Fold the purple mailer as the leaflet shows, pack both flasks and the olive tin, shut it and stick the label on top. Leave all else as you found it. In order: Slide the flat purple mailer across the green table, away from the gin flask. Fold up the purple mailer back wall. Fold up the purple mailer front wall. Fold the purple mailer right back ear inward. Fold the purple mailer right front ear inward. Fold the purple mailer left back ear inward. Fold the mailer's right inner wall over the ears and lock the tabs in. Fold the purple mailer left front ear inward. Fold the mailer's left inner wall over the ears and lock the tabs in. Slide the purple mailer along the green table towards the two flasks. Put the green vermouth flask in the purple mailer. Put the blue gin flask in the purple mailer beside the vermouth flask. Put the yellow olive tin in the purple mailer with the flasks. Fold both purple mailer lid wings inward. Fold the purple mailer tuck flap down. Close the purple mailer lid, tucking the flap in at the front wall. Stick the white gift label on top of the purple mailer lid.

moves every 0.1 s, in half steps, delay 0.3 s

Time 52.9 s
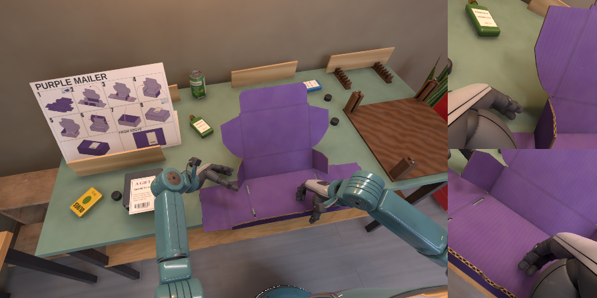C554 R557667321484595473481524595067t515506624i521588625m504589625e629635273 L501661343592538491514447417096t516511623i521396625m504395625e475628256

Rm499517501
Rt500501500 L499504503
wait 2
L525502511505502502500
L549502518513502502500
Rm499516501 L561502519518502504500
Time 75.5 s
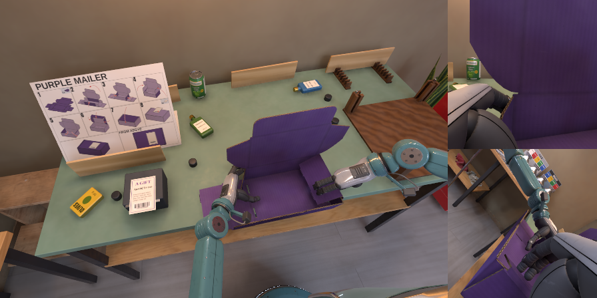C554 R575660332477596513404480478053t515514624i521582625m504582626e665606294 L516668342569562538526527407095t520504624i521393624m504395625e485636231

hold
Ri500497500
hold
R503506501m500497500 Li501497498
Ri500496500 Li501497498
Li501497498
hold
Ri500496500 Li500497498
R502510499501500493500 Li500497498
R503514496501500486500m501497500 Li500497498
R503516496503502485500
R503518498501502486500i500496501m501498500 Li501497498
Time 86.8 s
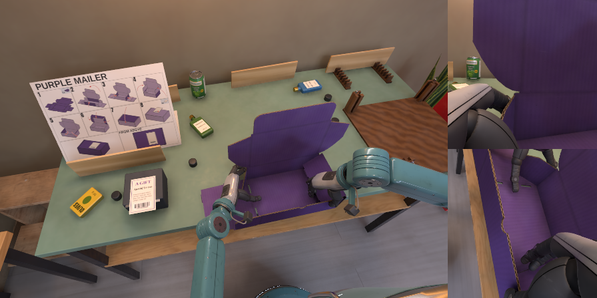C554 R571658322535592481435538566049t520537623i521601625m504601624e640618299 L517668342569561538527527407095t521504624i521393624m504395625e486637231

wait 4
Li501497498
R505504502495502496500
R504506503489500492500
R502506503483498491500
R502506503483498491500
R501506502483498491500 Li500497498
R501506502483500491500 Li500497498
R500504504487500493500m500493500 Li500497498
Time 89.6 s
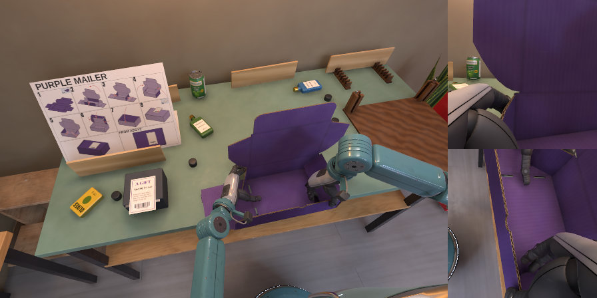C554 R572659322544583467438555557049t519535623i521601625m503597625e633617303 L517668342569561538527527407095t521504624i521393624m504395625e486637231

Rt498490501
Rt499490500 Li500497498
Rt499490499 Li500497498
Rt499493499 Li500497498
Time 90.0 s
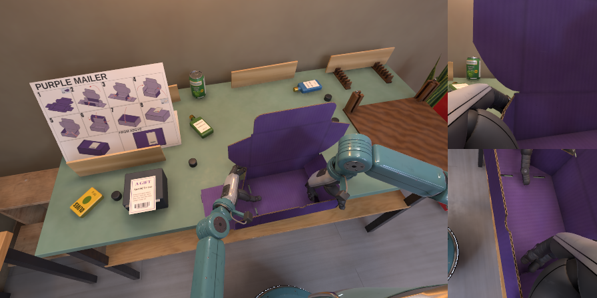C554 R572659322544583467439555557076t515508626i521601625m504597625e633617303 L517668342569561538527527407095t521504624i521393624m504395625e486637231

hold
hold
Rt500499500
R504500503502494499500t502496500m501504501
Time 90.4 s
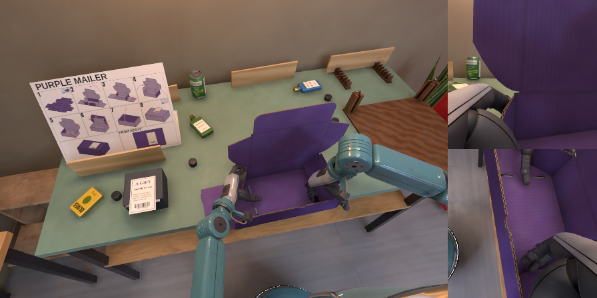C554 R572659323544583467439555557087t513497625i521601625m504597625e633617303 L517668342569561538527527407095t521504624i521393624m504395625e486637231

R508502502505482502500m501505501
R511504503509472504500m501505501
R511506503508470507500m500504500
R511504503508470507500t500499500
R511504503508468507500m499501500
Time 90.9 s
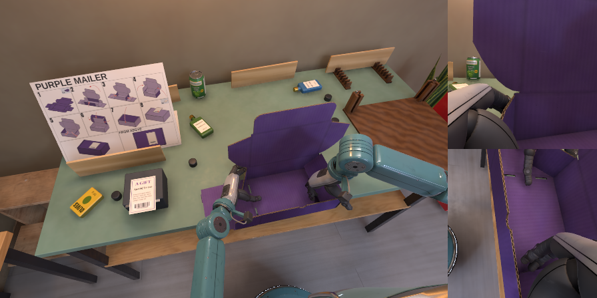C554 R573659323546585473433553552093t515493625i521601625m505601626e636616303 L517668342569561538527527407095t521504624i521393624m504395625e486637231

R512504505510468506500 Li501497498
R510504506510468506500m499499500 Li501497498
R511504508508468507500m499498500 Li501497498
R511504508508470507500m499497500 Li501497498
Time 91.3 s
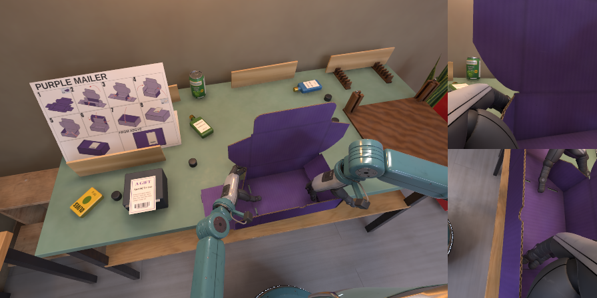C554 R575660324546588490420546538095t515492624i521601625m505604625e642615302 L517668342569561538527527407095t521504624i521393624m504395625e486637231

R508504507507476505500m499497500 Li501497498
Rm499496500
R501502502502496499500
Rm499496500 Li500496498
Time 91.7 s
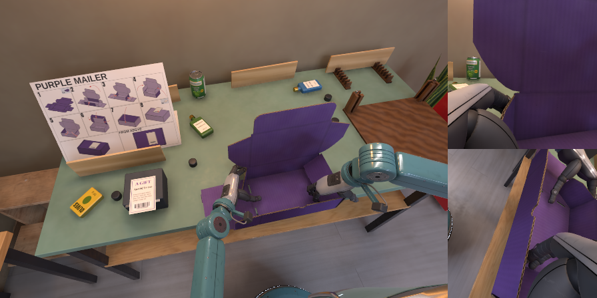C554 R577661326542591506411539521095t515492624i521601625m504604625e648613301 L517668342569561538527527407095t521504624i522393624m504395625e486637231

hold
hold
Rm500497501
Lt486502498i500497498
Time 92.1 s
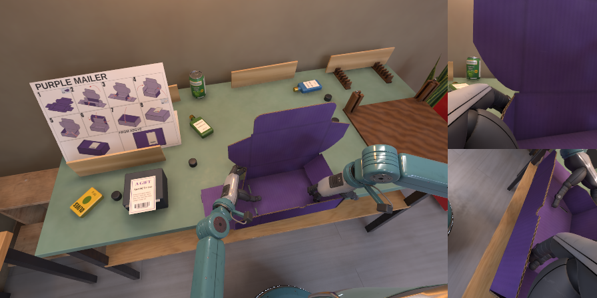C554 R577661327541591509410539518094t515492624i521601625m503602625e648613301 L517668342569561538527527407095t521504624i521393624m504395625e486637231

Li500497498
hold
Rm501497500 Lt487501499i501497498
Lt487501499i501497498
R501502502499500503500t500503500i500497500m500496500 Li501497498
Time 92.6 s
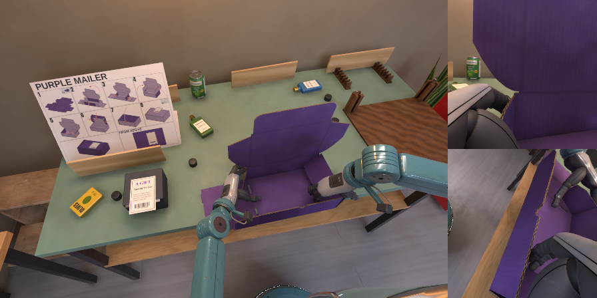C554 R577661327541591509410539519094t515492624i521601625m504601625e648613301 L517668342569561538527527407095t521504624i521393624m504395625e486637231

R503504505501492511500t500504500i500495500m500495500
R505506509503482517500t500504500m500495500 Li500497498
R507506512502478520500t500504500i500496500m500495500 Li500497498
R505506513502478520500t500504500i500496500m500495500 Li500497498
R502508512500478521500t500504500i500496500m500499500
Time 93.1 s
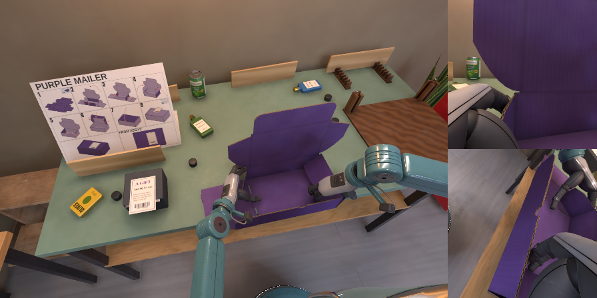C554 R578662328534593512406532513086t515496625i521596626m504598625e652612299 L517668342569561538527527407095t521504624i521393624m504395625e486637231

R502508512500476521500t500504500i500501500m500501500
R502508512500476521500t500504500
R501508513497478520500t500504500 Lt486501499i501497498
R499508510497486520500t500504500 Li501497498
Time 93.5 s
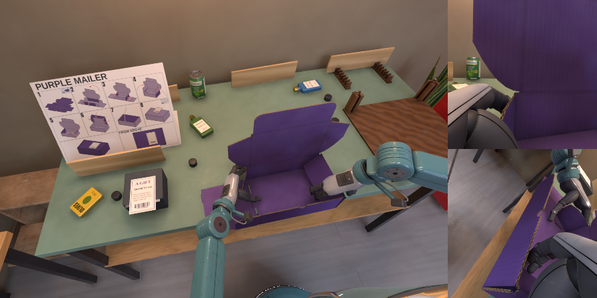C554 R578663331514597518401516494078t515502625i521594625m505596625e658610297 L517668342569561538527527407095t521504624i521393624m504395625e486637231

R497508506497492520500t500504500 Li501497498
R497508504497494520500 Li500497498
R497508504496494521500t500503500
R496508505496494521500t500503500
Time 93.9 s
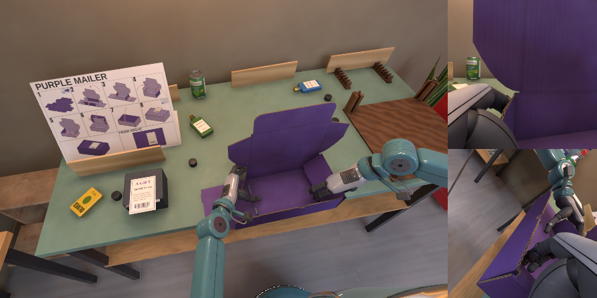C554 R577665332500599517401502485076t515506625i521596625m505597625e661609295 L517668342569561538527527407095t521504624i521393624m504395625e486637231

R497508506496494518500t500503500
R498510505498496513500t500503500 Li501496498
R499512503t500503500
R500512500501500497500t500503500
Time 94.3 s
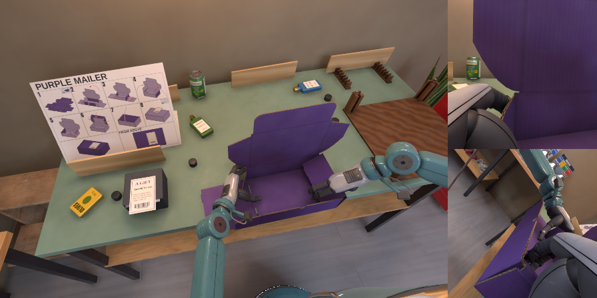C554 R576666333484598514403487480073t515509625i521596625m505597625e662610293 L517668342569561538527527407095t521504624i521393624m504395625e486637231

R500510500501500493500t500503500
R500508500503500489500 Lt485501498i500497498
R501508502504500486500t500502500i500499500 Li500497498
R501506502502500487500t500502500 Li500497498
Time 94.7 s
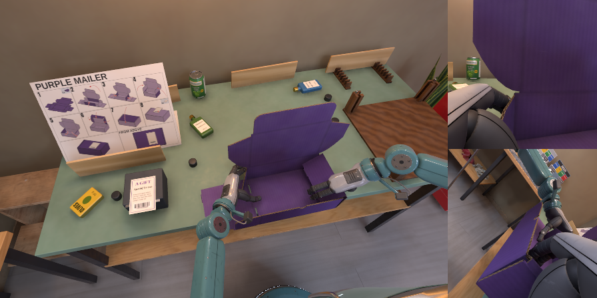C554 R575668333484598513403487480070t515512625i521597625m505597625e662611293 L517668342569561538527527407095t521504624i521393624m504395625e486637231

R501504502500500488500 Lt486501499
R501502502502500495500
R503500501501500502500t499502499
R505498502498500508500
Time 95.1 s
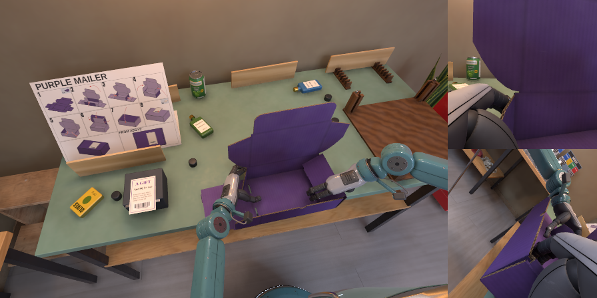C554 R576669333493599515402496480068t516514625i521597625m505597625e660610295 L517668342569561538527527407095t520504623i521393624m504395625e486637231

R508498502497500511500t500502500
R509498504498500513500t500502500
R511496503498500513500
R509498504
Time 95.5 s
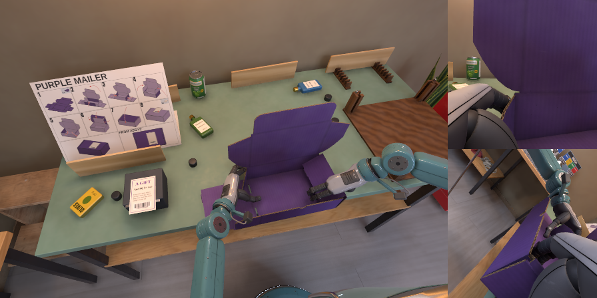C554 R576669333489598514402492480067t515516624i521599625m505597625e661610293 L517668342569561538527527407095t521504624i521393624m504395625e486637231

R507500505t500501500
R506502503t500501500
R508500502
R508500502t500497500 Lt485501498
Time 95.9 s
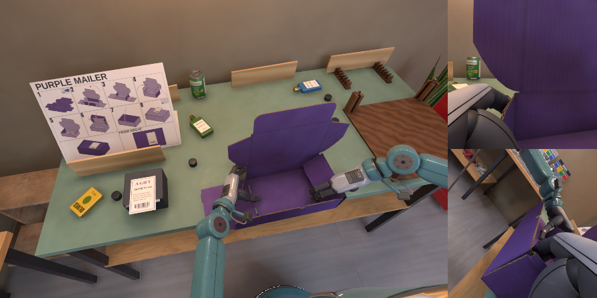C554 R577668334483598514403486480066t515518624i522601624m505597625e663610292 L517668342569561538527527407095t521504624i521393624m504395625e486637231

R506502503501500497500t500506499i499489502m500496500
R504504503501500486500t501519496i499480502m500491500 Li501497498
R500504500504500475500t503531492i499472502m500487500 Li501498498
R500506500507500468500t502526492i500474501m500489500
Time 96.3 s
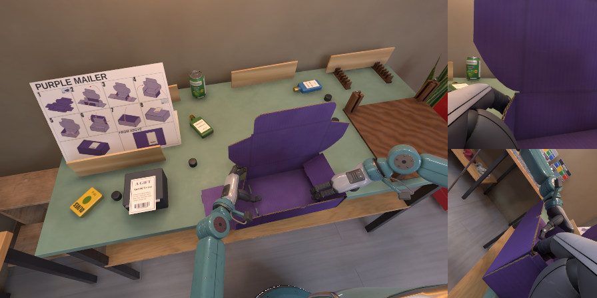C554 R578669334484598514403487480066t515518624i521601624m504597625e663610292 L517668342569561538527527407095t520504624i521393624m504395625e486637231

R498504501507500471500t503523492i500475498m500488499e481492527 Li500498498
R498504501504500482500t502523491i500477497m500489498
Rt502525490i500476497m500489498 Li500498498
Rt502528488i500477497m500489498
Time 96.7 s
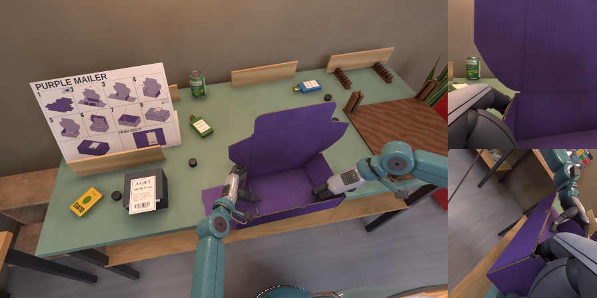C554 R579669334503598518402507480039t516532622i521587626m505585625e660609297 L517668342569561538527527407094t520503623i521395624m504395625e486637231

Rt502529488 Li500497498
Rm500489498 Li500496498
hold
Lt485501499
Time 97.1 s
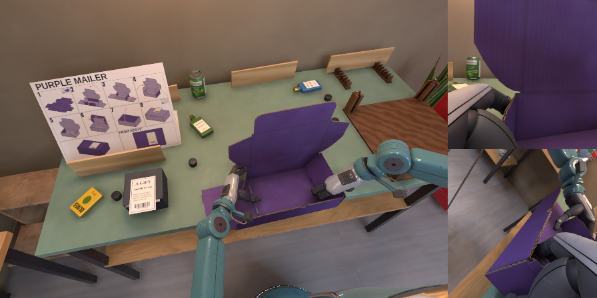C554 R578669334505598518402509480035t516533623i520583625m504583625e659608298 L517668342569561538527527407094t520504623i521395624m504395625e486637231

Li501495497
hold
hold
Li501495497
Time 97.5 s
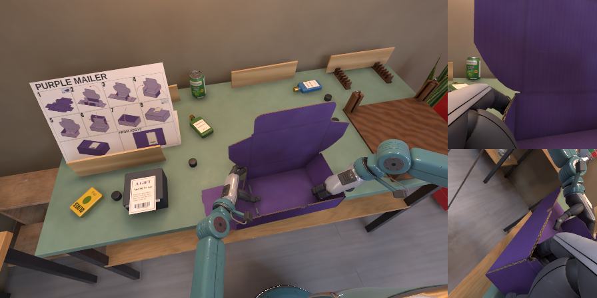C554 R579669334506598518402509480034t516534623i520583625m504582626e659608298 L517668342569561538527527407094t520503624i521394624m504395625e486637231

hold
hold
Li500498499
Li500501500
hold
Li499500500
Li500499500
Rt501527488
hold
hold
hold
Lt484502498
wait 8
Rt500527488m501489497
hold
Lt485501499
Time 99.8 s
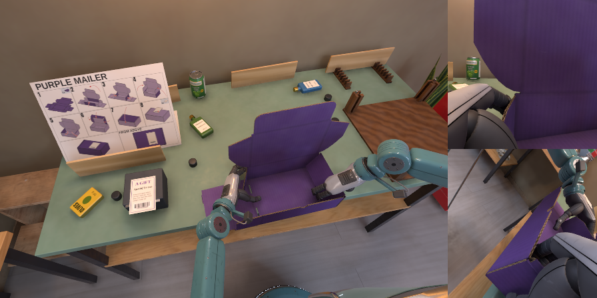C554 R579669334506598518402509480034t516534623i520583625m504582626e659608298 L517668342569561538527527407093t519503624i521395624m504395625e486637231

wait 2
R501506502499498503500
R503504501499498510500 Lt485502498
R503502501497498515500
R501498502496500518500
R496496500497500520500t501524489i500483496m500491498
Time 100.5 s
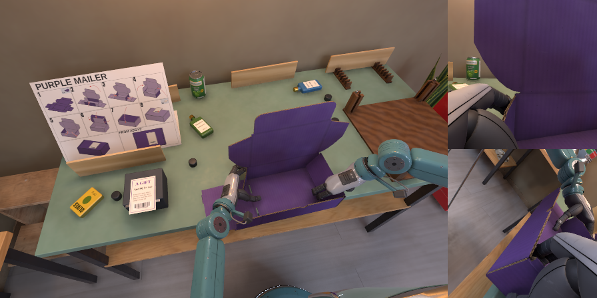C554 R579669334502599517402506480033t515535622i520583625m504583626e660608297 L517668342570561538527527407093t520503624i521395624m504395625e486637231

R494494501497498520500t501521491m500494499 Lt487502498
R495492503497498520500m500494499
R494494501498500517500t502523490i500485496m500494499
R494494501498500513500 Lt488502498
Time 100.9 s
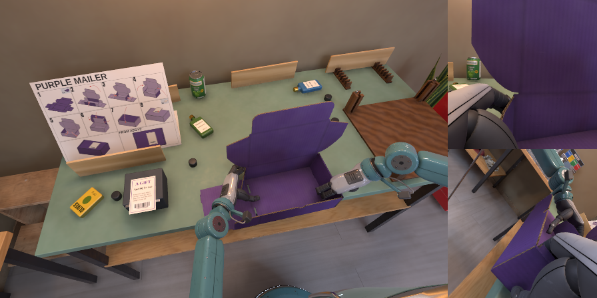C554 R580669334490598514402493480012t514544620i521570625m505571623e663608294 L516668342569562537526527407093t518503624i521395624m504395625e485637231

R492496502498500505500t503523489i500485496m500493499 Lt488502499
Lt489502499
Rm500493498 Li501502500
Li501502501
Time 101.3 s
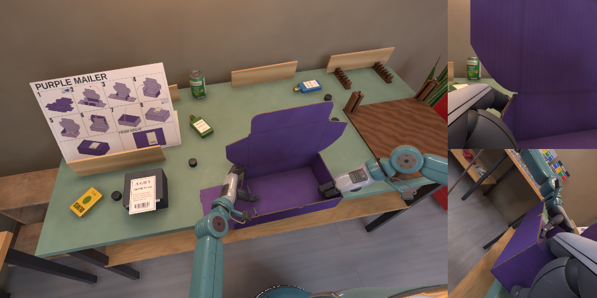C554 R580669334483598513403486480010t515545621i521569625m505570624e664609292 L516668342569562537526527407094t518503624i521394624m504395625e485637231

hold
R491496500
hold
Lt489502499
hold
Lt490502499
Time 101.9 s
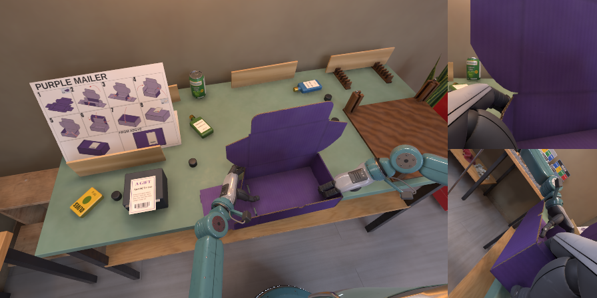C554 R580669334483598513403486480010t515545621i521569625m505570624e664609292 L516668343569562537526527407093t518503624i521395625m504395625e485637231

hold
Li500503501
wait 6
Rt504522488m500493497
hold
hold
hold
Li501501500
Lt491502499
hold
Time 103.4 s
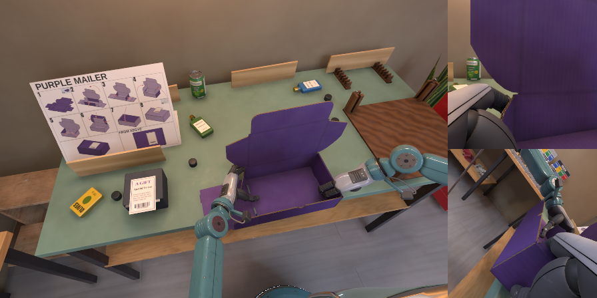C554 R580669334483598513403486480009t515545621i521568625m505569624e664609292 L516668343569562537526527407093t518503624i521395625m504395625e485637231

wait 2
Li500501500
Rt504521489 Li500502500
Li499503500
Li499504501
Li499504501
Li500500501
Li500498500
Li501497499
R491496500502500495500
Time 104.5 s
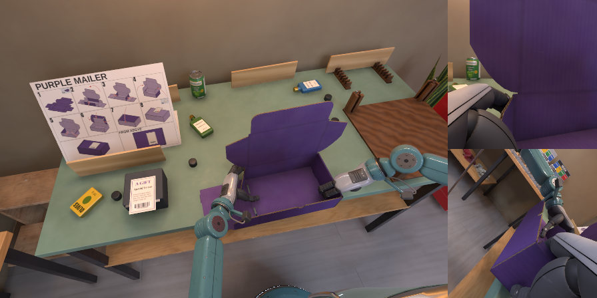C554 R580669334483598513403486480009t515545621i521568625m505569624e664609292 L516668343569562537526527407092t518503624i521398625m504395625e485637231

R491498500505500484500 Li501501500
R491498500504500479500 Li500500501
R491498500504500479500t505523489i499485495m500491496 Li500499500
R491500500506500478500m500492497 Li500498500
R491500500506500478500i499486496 Li500499500
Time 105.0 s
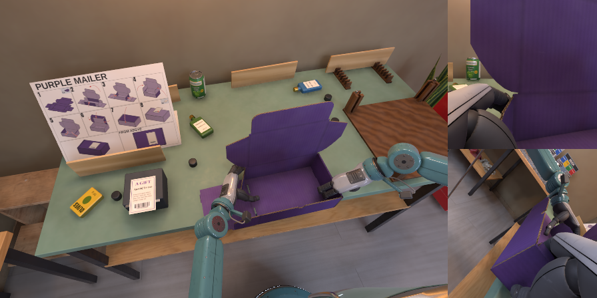C554 R580669334493599515402496480008t516545621i521568624m505568623e663608294 L516668342569562537526527407092t518503624i521397625m504395625e485637231

R490500499503500477500
R491502500504500479500
R491502500504500486500t504524488i499486496m500493498 Lt491503499
R494502501 Li500502501
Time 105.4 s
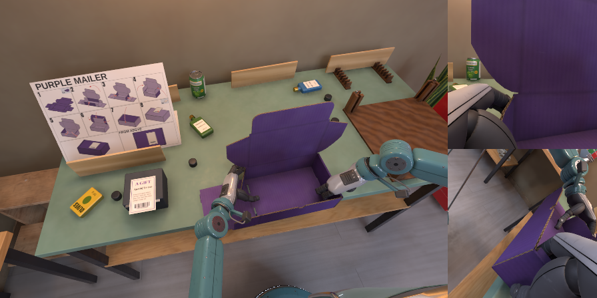C554 R580669334509598519403513480005t516546622i521566624m505566623e659608298 L516668342569562537526527407094t518503624i521393624m504395625e485637231

hold
Li500503501
hold
hold
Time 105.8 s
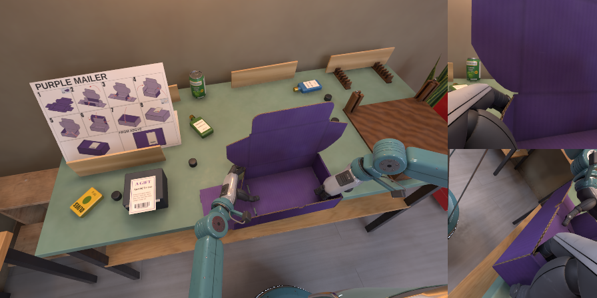C554 R580669334515597520404519480004t516546622i520565624m505565623e657608300 L516668342569562537526527407093t518503624i521396625m504395625e485637231

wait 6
Li500501500
hold
R495504503497500495500
R495504503491500489500
R493506504489500485500 Li500501500
R495508503490502483500t504525486i500488496 Li500502500
R495508503493502488500 Li500503500
Li500504501
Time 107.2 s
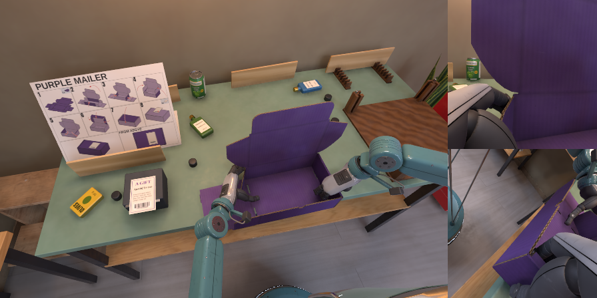C554 R580669334522596516405525479004t516545622i520565624m505565622e654608302 L516668342569562537526527407092t518502624i521396625m504395625e485637231

Li500499500
R498508501499500498500 Li500499501
Li500498500
Li500498499
Lt492503499
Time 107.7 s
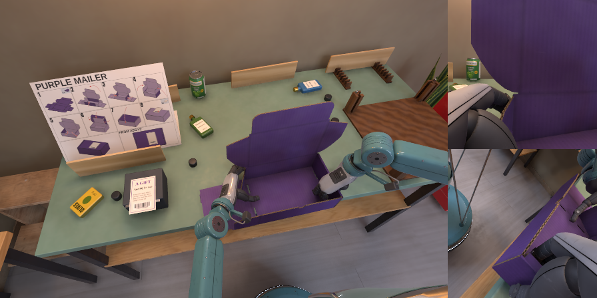C554 R579669334526596513407529479004t516545622i521564624m505564622e651608304 L516668342569562537526527407091t518502624i521398625m504395625e485637231

hold
hold
hold
Rt503527485m500495498 Li501500500
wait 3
L505506497487500498500t494494502m500504500
L498498497476496495500t496488501i500501500m500509500e506500503
L468492493474494494500t498488500m500513500e476494502
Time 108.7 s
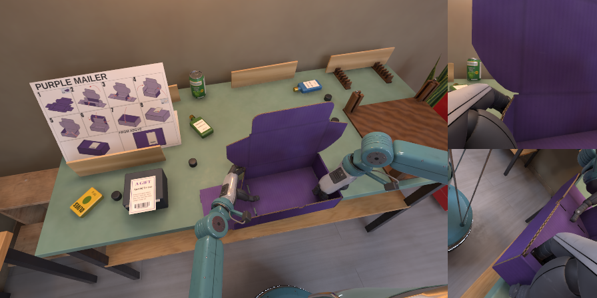C554 R579669334527595513407529479004t516545622i521565624m505565622e651608304 L516668343569562538526527408094t518504624i521395624m504395625e485637231

L435488486476496495500t501493499m500513500e452488500
L419480479479502500500t501493499m500513500
L426472470482508508500m500512501
L457462464484514516500t500491499i500501500m500501500
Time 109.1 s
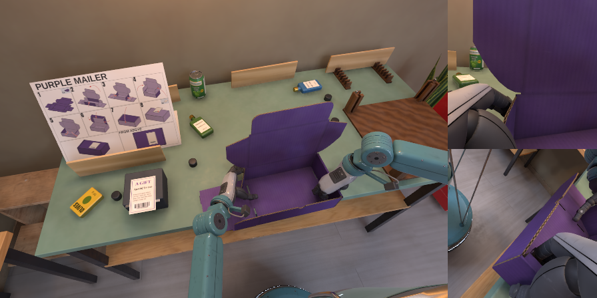C554 R579669334527596513407529479005t516545622i521565624m505565622e651608304 L512667341570564530530512405074t515492625i521400626m504405625e481636231

Rt503527485m500495499 L491454459486520524500t501479497i500512502m500503499
L509448458486522528500t500501500i500499499m500503500
L511446459484522529500t500506501i501500498
L510448460484522529500i501497497
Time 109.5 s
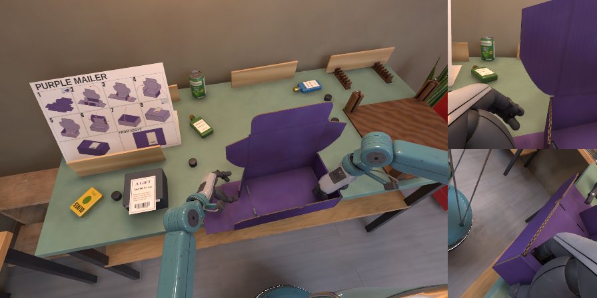C554 R579669334527596513407529479005t516545622i521565624m505565622e651608304 L500660333567573516522501403060t515484624i521403627m504415625e469631230

L510450460486522528500
L514450464488524527500i500506499
L519456469491526525500i500510500
L530468483498528524500t500495499i500502500m500502499
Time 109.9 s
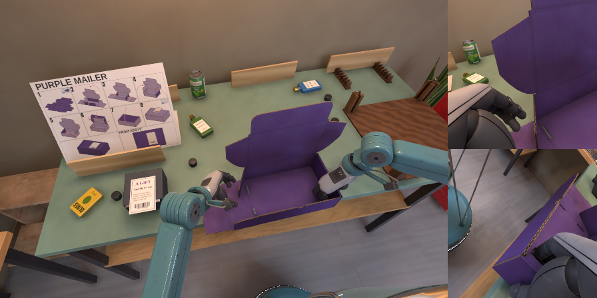C554 R579669334527596513407529479005t516546622i521565624m504565622e651608304 L501649323550587498507494400057t515486624i521408626m504419626e461626233

R502508499 L541478500504532519500t501483498i500507500m500506499
L550488515510534513500t500501500i500503500m500499500
L552496523515534510500m500498501
L553498525517534509500i500502500
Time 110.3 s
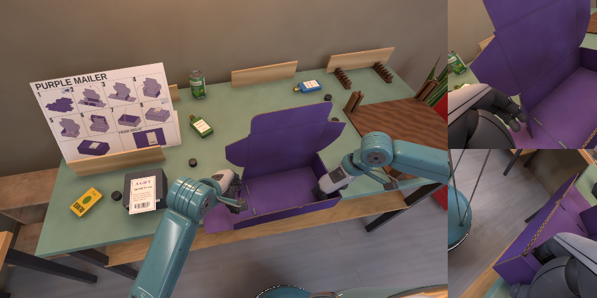C554 R579669334526596513407529479005t516546622i521565624m504565622e651608304 L506641318531594487489490401051t515484624i521415626m504421625e458623242

L553498525515534510500m500499500
L555498524515534510500
L555498524514534508500
L552498523514534508500
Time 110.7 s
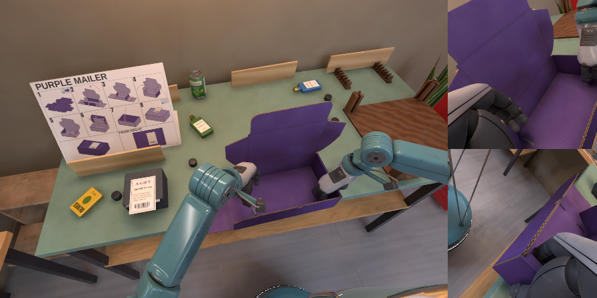C554 R579669334526596513407529479005t516546622i521565624m504565622e651608304 L517640322520598490465498406051t515486624i521419626m504420626e462623252

L552498523517534509500
L553498525517534509500
L553498525515534510500
L552498523515534510500
